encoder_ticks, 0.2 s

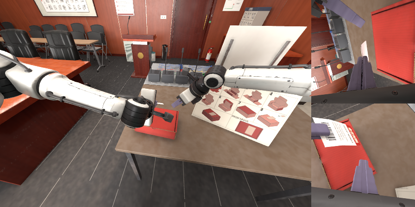R joints 103 37 -110 97 91 -45 16, 574 -76 164, 37 38 -85, 72 -69 0, 0. L joints 102 24 -111 121 34 -75 13, 541 30 203, 81 -14 -57, -56 10 -82, 0. Torso joints 371. Base. Head 3 42. Camera 154 4 547, 74 4 -67, 5 -100 0
3225,2464,791,3153,3082,1533,2228,0,3208,2321,788,3424,2433,1192,2196,0,371,0,0,2048,2083,2525

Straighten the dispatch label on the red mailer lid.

3225,2464,791,3153,3082,1533,2228,0,3166,2304,768,3407,2382,1199,2212,0,371,0,0,2048,2082,2525
